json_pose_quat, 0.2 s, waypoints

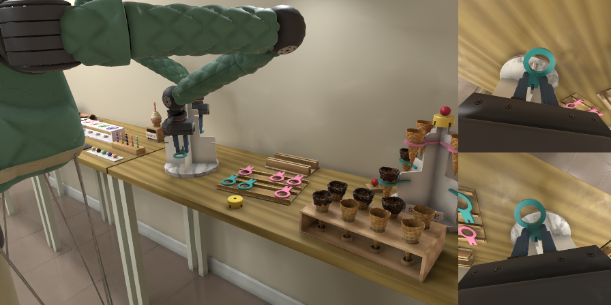R 580 70 123, 11 9 -99, -65 76 0, 24. L 771 228 126, -19 -15 -97, 64 -77 0, 24. Base. Camera -132 -1004 555, 63 71 -33, 74 -67 -4
{"right": {"position": [0.580, 0.070, 0.123], "rotation": [0.070, -0.346, 0.935, 0.024], "gripper": 0.024}, "left": {"position": [0.771, 0.228, 0.126], "rotation": [0.040, 0.934, 0.337, -0.115], "gripper": 0.024}, "base": [0.000, 0.000, 0.000]}

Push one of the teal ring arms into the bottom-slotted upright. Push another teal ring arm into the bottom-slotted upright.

{"right": {"position": [0.585, 0.073, 0.122], "rotation": [0.072, -0.345, 0.935, 0.025], "gripper": 0.000}, "left": {"position": [0.765, 0.224, 0.122], "rotation": [0.040, 0.933, 0.336, -0.119], "gripper": 0.001}}
